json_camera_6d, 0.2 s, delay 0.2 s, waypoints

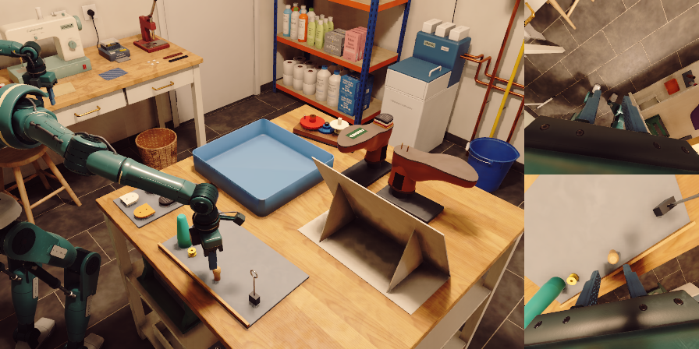R -140 227 1196, 0 81 59, 37 55 -75, 41. L -859 -291 1771, 0 80 60, 100 4 -5, 38. Base. Camera 985, 0 -80 -60
{"right": {"position": [-0.140, 0.227, 1.196], "rotation": [0.929, -0.219, 0.299, 0.371, 0.547, -0.750], "gripper": 0.041}, "left": {"position": [-0.859, -0.291, 1.771], "rotation": [0.061, -0.594, 0.802, 0.998, 0.039, -0.047], "gripper": 0.038}, "base": [0.000, 0.000, 0.000]}

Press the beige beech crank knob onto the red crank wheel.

{"right": {"position": [-0.126, 0.252, 1.212], "rotation": [0.929, -0.219, 0.298, 0.370, 0.547, -0.751], "gripper": 0.041}, "left": {"position": [-0.859, -0.291, 1.770], "rotation": [0.046, -0.594, 0.803, 0.999, 0.029, -0.036], "gripper": 0.038}, "base": [0.000, 0.000, 0.000]}
